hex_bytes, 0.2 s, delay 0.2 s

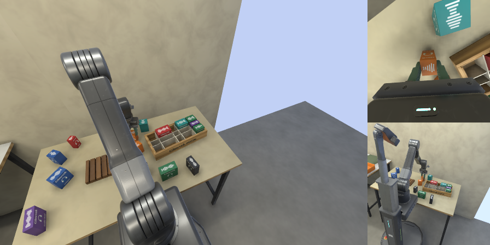R -324 699 621, 0 100 0, 100 0 3, 38. Base. Camera 769, 0 70 72, 100 0 0

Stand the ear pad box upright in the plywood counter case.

80C7FA6E57FC7FA800AE1800800800
